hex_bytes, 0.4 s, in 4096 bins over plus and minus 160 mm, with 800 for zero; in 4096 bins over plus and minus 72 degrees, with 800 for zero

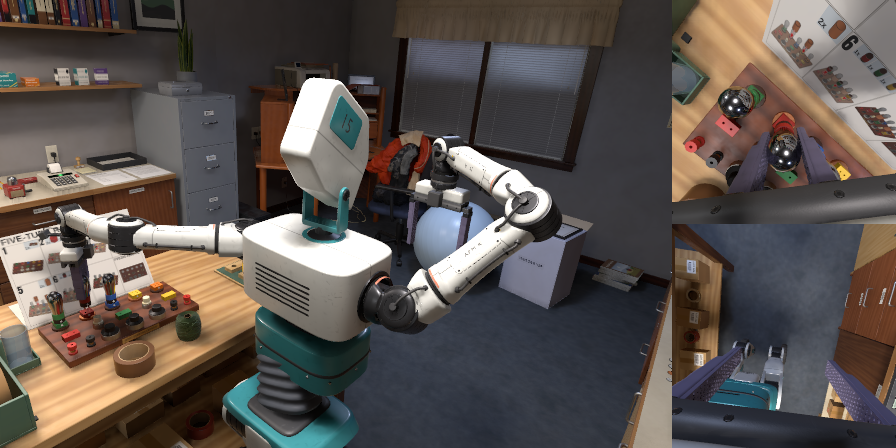R 283 478 1064, 0 100 0, 77 0 -64, 128. L -756 765 1226, 0 100 0, -19 0 98, 40. Base. Camera 884, 2 37 93, 100 -5 0

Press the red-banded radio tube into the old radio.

8008008008008008000008017FE88D800800800C35800800800
